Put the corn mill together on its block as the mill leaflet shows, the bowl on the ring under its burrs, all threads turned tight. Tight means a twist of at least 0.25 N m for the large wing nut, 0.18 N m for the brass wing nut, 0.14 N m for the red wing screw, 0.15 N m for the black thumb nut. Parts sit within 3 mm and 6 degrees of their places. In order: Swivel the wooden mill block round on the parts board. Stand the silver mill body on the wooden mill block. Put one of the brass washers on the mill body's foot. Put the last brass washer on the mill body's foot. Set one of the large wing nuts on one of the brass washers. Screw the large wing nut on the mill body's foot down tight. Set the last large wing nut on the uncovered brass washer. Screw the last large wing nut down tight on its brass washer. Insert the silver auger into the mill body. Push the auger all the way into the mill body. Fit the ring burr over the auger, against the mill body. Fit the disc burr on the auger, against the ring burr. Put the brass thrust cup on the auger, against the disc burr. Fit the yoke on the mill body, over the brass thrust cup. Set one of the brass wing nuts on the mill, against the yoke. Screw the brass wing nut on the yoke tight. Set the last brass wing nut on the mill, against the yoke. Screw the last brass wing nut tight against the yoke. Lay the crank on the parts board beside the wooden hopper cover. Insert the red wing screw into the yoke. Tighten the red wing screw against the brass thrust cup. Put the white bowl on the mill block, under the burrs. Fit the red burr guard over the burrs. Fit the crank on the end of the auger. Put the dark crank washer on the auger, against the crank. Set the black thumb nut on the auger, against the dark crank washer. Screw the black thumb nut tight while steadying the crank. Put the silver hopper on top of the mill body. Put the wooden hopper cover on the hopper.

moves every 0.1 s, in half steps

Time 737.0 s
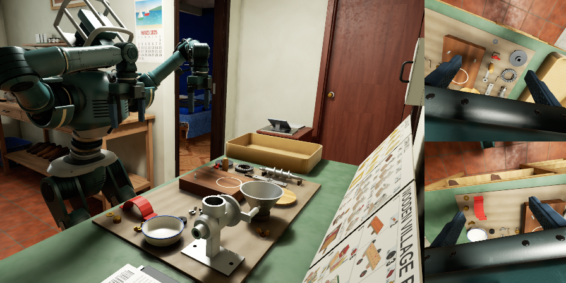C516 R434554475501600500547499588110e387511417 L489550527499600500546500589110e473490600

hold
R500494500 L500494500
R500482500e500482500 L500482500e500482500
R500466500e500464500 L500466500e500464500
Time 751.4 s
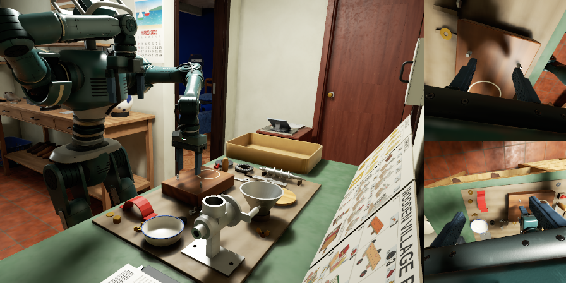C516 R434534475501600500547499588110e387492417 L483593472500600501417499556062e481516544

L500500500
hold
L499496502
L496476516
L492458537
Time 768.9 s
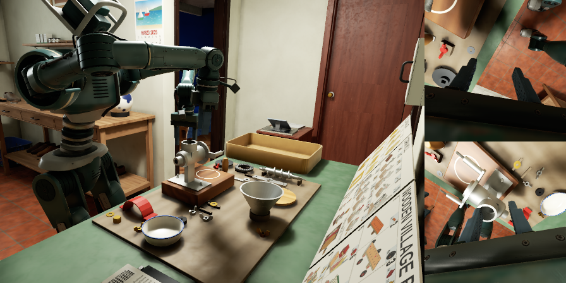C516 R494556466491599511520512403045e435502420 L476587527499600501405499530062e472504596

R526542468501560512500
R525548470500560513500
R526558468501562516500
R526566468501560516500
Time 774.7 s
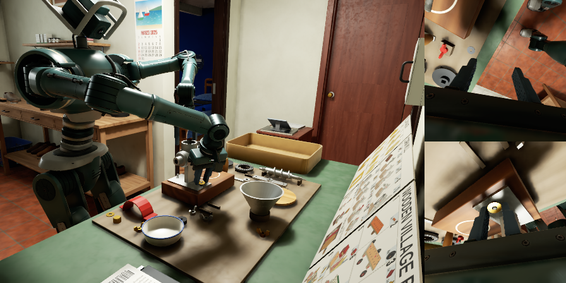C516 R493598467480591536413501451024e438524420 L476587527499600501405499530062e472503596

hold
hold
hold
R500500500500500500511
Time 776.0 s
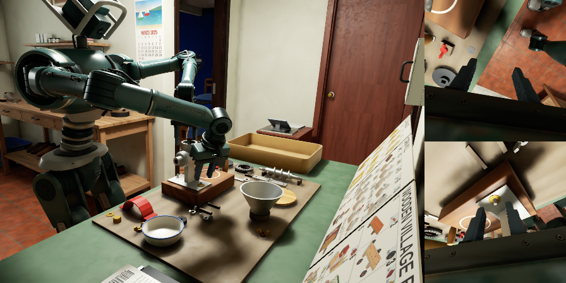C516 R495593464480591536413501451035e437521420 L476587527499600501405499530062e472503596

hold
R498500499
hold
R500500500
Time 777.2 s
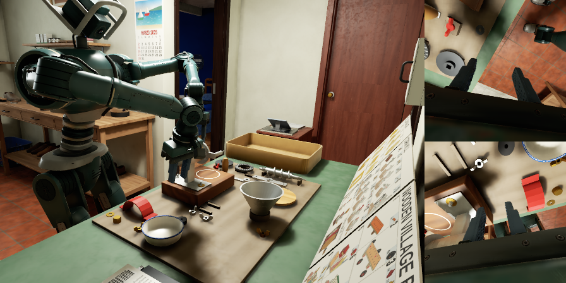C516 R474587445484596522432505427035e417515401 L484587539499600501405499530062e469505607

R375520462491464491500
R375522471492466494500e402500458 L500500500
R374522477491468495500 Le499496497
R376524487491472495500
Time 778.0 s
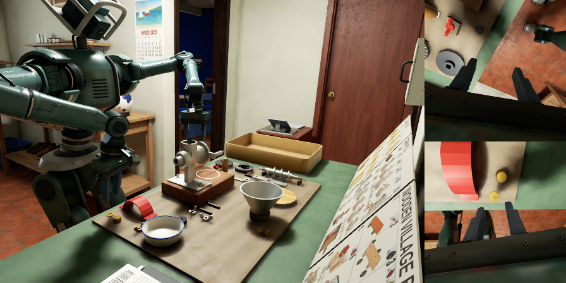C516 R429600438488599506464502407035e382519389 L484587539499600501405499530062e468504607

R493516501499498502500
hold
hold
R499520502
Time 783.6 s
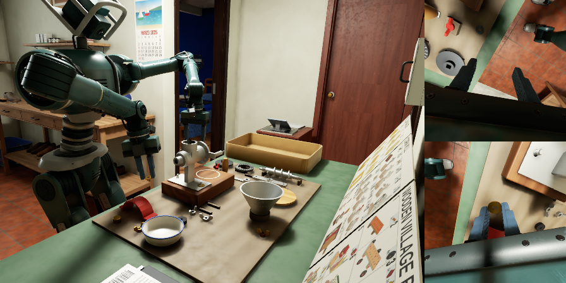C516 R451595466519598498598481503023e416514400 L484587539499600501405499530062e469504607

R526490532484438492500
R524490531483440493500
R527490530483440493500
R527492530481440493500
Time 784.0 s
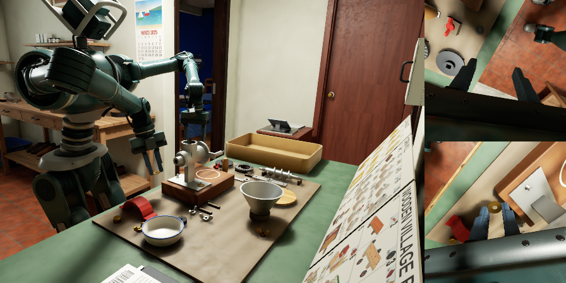C516 R456593472525597496588479542023e424511407 L484587539499600501405499530062e469504607

R527490530481440493500e533476535
R527490530480440494500e533472540
R527490530479442493500
R527490530477442492500
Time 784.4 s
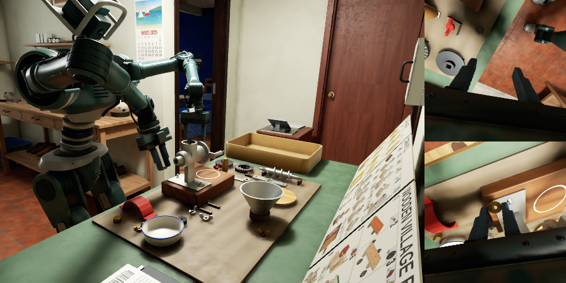C516 R462591479533594494556485581023e432506415 L484587539499600501405499530062e469504607

R527492530476442494500
R530494525478448495500
R533502515482456495500
R536518496489472499500
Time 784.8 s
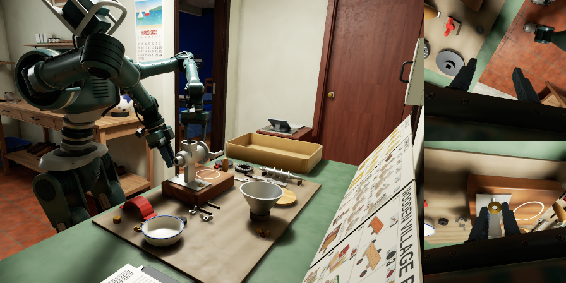C516 R468591483539592493524497597023e436502422 L484587539499600501405499530062e469504607

R539530482496488500500
R527524483498496499500
hold
hold
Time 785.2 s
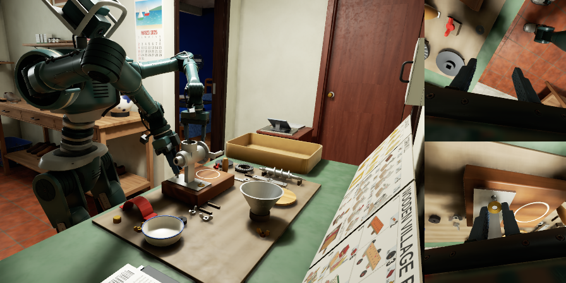C516 R473595480539592493521498598023e437505422 L484587539499600501405499530062e469504607

hold
R499508502
R499516502
R499518502
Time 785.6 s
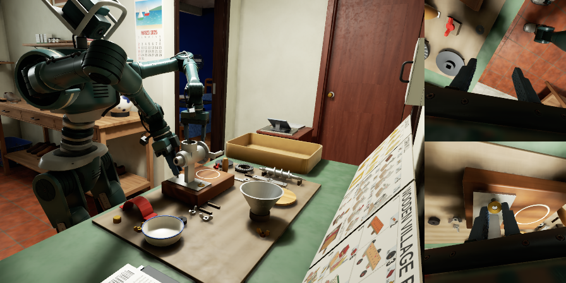C516 R473597481539592493521498598023e437506422 L484587539499600501405499530062e469504607

R499514502
R499512502
R500514500
hold
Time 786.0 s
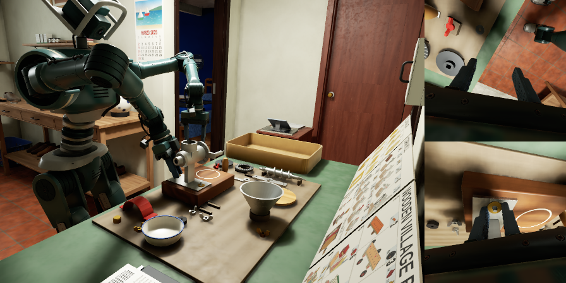C516 R473600481539592493521498598023e438508423 L484587539499600501405499530062e469504607

hold
hold
R500500500500500500511
hold
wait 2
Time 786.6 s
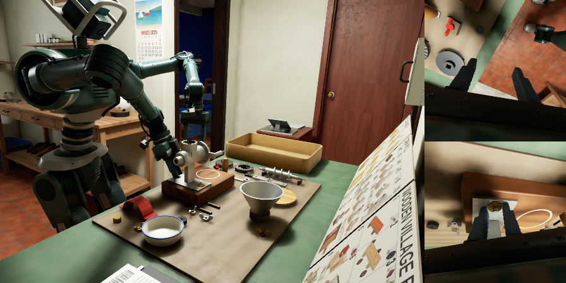C516 R473600481539592493521498598029e438508423 L484587539499600501405499530062e469504607

hold
hold
R495490502
R487474502e494476499
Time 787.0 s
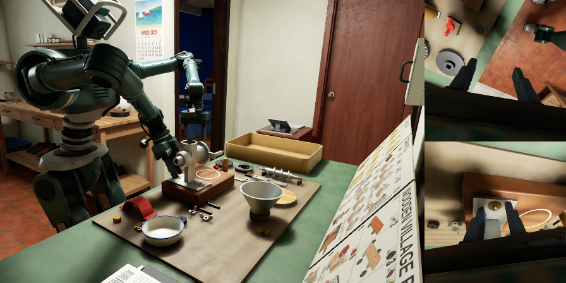C516 R472598481539592493521498598034e438508423 L484587539499600501405499530062e469504607

R482460504
R482456504
R485464503
hold
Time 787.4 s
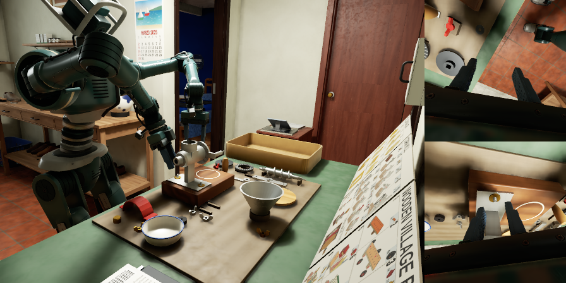C516 R468590482540592493521498598034e436502422 L484587539499600501405499530062e468504607

hold
L500500500
R500500500
R492484503502500501500
R478454504504504500500
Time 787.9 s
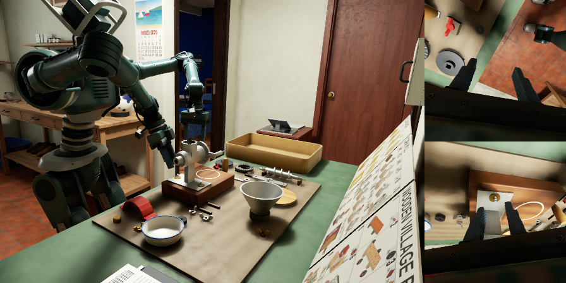C516 R468590482539592494521498598034e435501421 L484587539499600501405499530062e468504607

R462444503513514500500
R454460501525530500500
R454480497536540501500
R462492491542546502500
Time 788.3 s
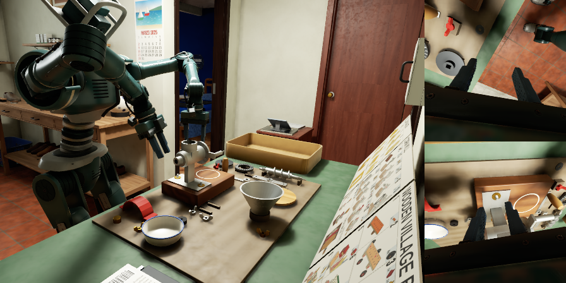C516 R459581482539592501538483591034e428499413 L484587539499600501405499530062e468504607

R471498482545548505500e436532433
R482504475544548507500e430534436
R490508468543548509497
R500510462542548511500
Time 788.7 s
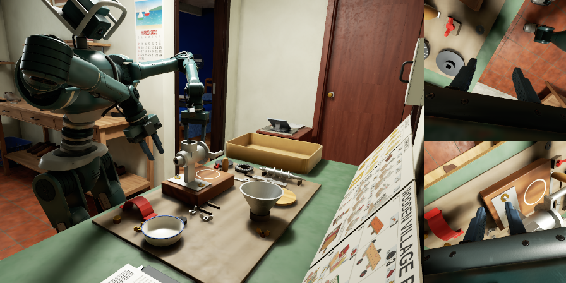C516 R455581477538591517567460563034e413507400 L484587539499600501405499530062e469504607

R507514456543548513500
R514516451542548515500
R522518444542546520500
R532522438542546520500
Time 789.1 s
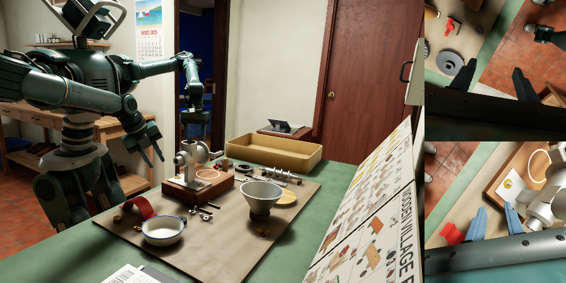C516 R458584467536588532587456522031e396514391 L484587539499600501405499530062e469504607

R540524433541546521500
R544528428539544525500
R554530422538542527500
R560534421536540526500
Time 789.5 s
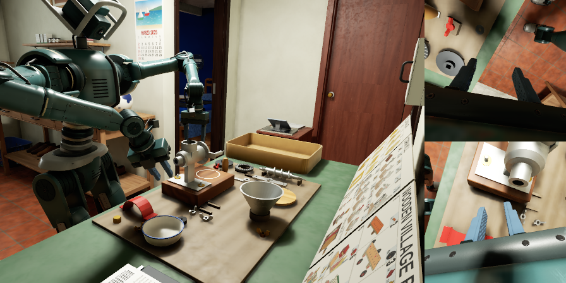C516 R468589452534583545594472482031e389519390 L484587539499600501405499530062e469504607

R566536417535538527500
R571538415534536527500
R565540439527528521500
R551546475516518513500e552524518
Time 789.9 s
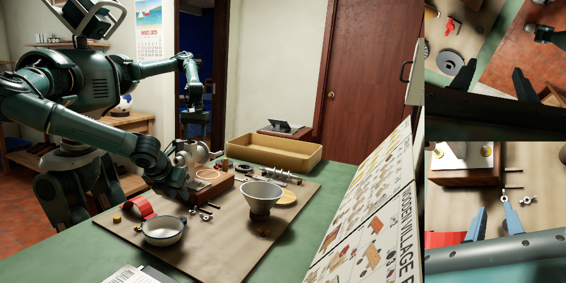C516 R482597436531576556589496455031e397524392 L484587539499600501405499530062e469504607

R530540502507510508500e544516516
R512520506
hold
hold
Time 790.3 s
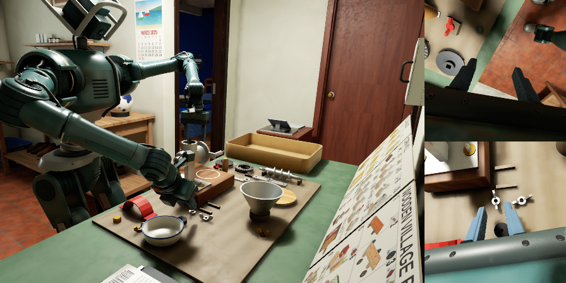C516 R486602437531576558587501452031e403526394 L484587539499600501405499530062e468504607

hold
R506516510
R512530520500498500500
R513534523
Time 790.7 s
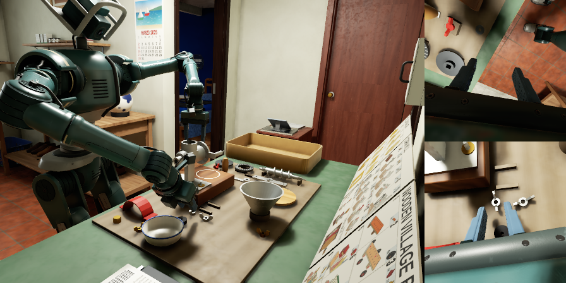C516 R487605438531576558588501452031e405528395 L484587539499600501405499530062e468504607

R511526517
R508524515
R506520514
R506512510
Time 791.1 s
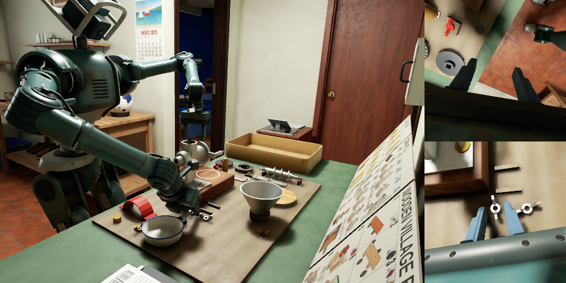C516 R489610441530576558588501452031e409531397 L484587539499600501405499530062e468504607

R503504504
hold
R498500499498500499494
hold
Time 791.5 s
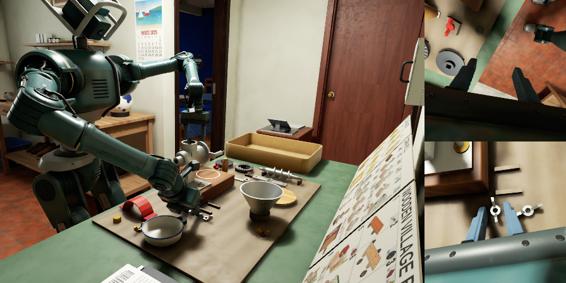C516 R489611442531576558588501452025e409531397 L484587539499600501405499530062e468504607

R500500500500500500494
hold
R500500500500500500494
hold
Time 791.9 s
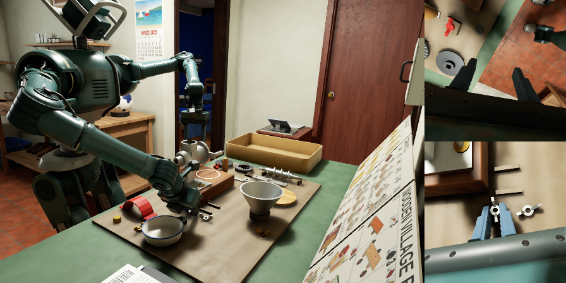C516 R489611442531576558588501452016e409531397 L484587539499600501405499530062e468504607

R500500500500500500494
hold
R500498500
R500488500
R500476500
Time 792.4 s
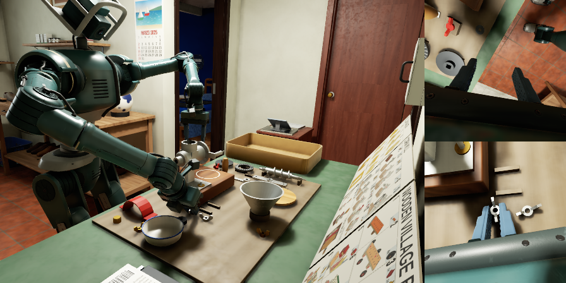C516 R489609442531576557588501452015e409531397 L484587539499600501405499530062e468504607

R500470500
R500472500
R500482500
hold
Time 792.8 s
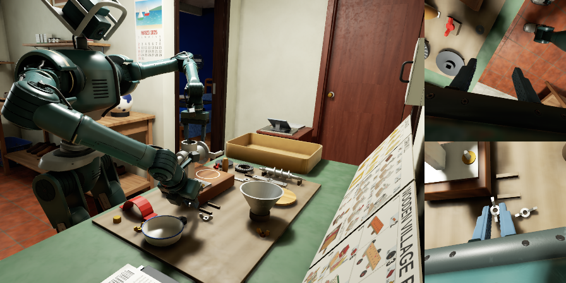C516 R489605442531576558588501452015e407528396 L484587539499600501405499530062e468504607

hold
hold
R485470476
R469440452
R460424438
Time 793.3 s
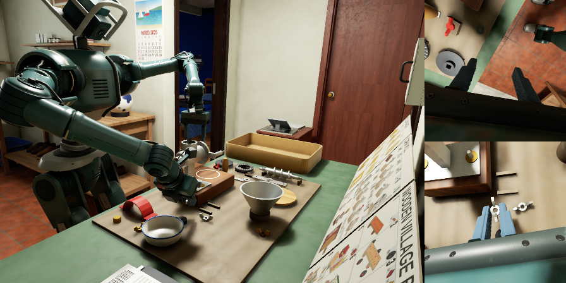C516 R486599438531576557588500452015e402525393 L484587539499600501405499530062e468504607

R462432444
R476458465
hold
R500498500
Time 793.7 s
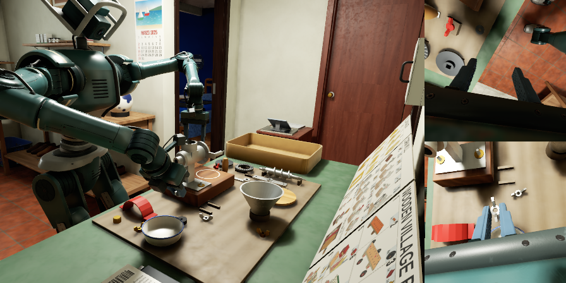C516 R481590430531576557588500452015e393522391 L484587539499600501405499530062e468504607

hold
B500501501
B502504510
B506510527
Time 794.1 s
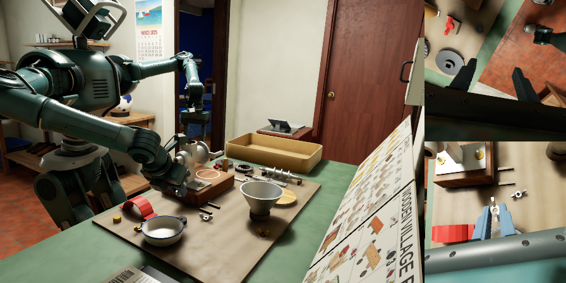C516 R482590431530576558588500453015e395522391 L484587540499600501404499530062e468504608

B509517546
B511522557
R501500503 B511523560
B510520554
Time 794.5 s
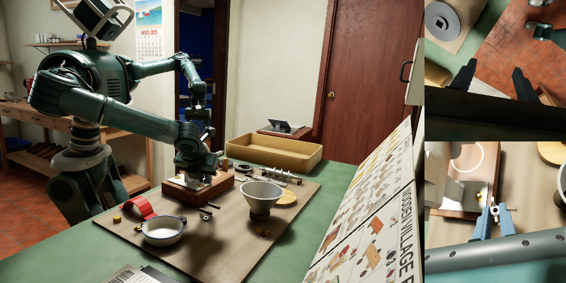C516 R501590456521576562594501467015e421522403 L487587564499600501401499515062e460504628

B508514540
B504507521
hold
hold
